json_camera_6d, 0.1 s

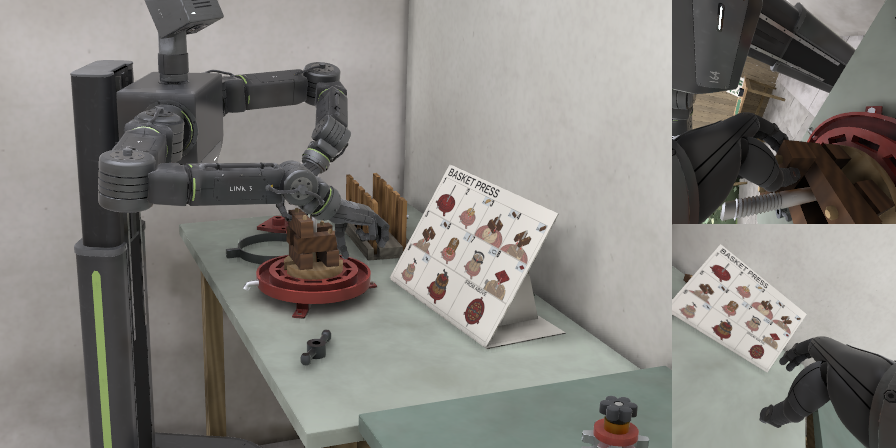R 50 43 1887, 21 87 45, 92 -33 20, 59, tips 12 4 105, 20 75 105, 6 75 106, -9 34 55, -18 33 50. L -88 -20 2241, 11 99 -11, 95 -7 29, 22, tips 12 -22 104, 20 -57 105, 5 -57 105, -8 -36 47, -18 -35 42. Base. Camera 847, 1 -95 -31
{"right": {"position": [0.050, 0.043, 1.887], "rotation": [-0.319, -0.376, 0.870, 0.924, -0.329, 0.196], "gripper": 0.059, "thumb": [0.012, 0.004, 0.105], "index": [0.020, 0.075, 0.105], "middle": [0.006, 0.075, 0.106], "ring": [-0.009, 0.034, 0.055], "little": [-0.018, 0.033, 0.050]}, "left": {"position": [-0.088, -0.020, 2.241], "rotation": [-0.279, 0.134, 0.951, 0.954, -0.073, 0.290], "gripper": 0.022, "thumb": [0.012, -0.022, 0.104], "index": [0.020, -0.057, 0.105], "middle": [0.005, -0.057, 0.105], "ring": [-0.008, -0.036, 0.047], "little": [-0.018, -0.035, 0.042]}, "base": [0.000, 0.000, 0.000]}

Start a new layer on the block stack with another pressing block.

{"right": {"position": [0.050, 0.043, 1.887], "rotation": [-0.319, -0.376, 0.870, 0.924, -0.329, 0.196], "gripper": 0.059, "thumb": [0.012, 0.004, 0.105], "index": [0.020, 0.075, 0.105], "middle": [0.006, 0.075, 0.106], "ring": [-0.009, 0.034, 0.055], "little": [-0.018, 0.033, 0.049]}, "left": {"position": [-0.088, -0.018, 2.242], "rotation": [-0.279, 0.134, 0.951, 0.954, -0.073, 0.290], "gripper": 0.008, "thumb": [0.015, -0.046, 0.096], "index": [0.018, -0.045, 0.101], "middle": [0.004, -0.044, 0.101], "ring": [-0.008, -0.036, 0.047], "little": [-0.018, -0.035, 0.042]}, "base": [0.000, 0.000, 0.000]}
